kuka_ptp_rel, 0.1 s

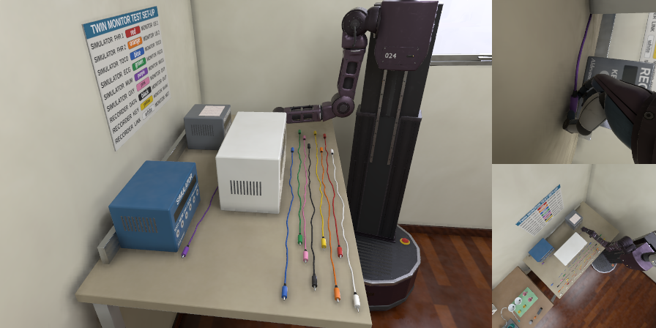R joints 0 -2 77 86 -6 -26 -56, 139 -589 2, -43 -62 -66, 82 -57 0, 10, tips 14 22 90, 15 52 91, 6 38 54, -8 35 48, -18 35 44. Torso joints 805. Base. Camera 1428 -36 666, -80 -35 -49, -38 93 -4

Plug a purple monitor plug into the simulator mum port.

GRIP(12.3)
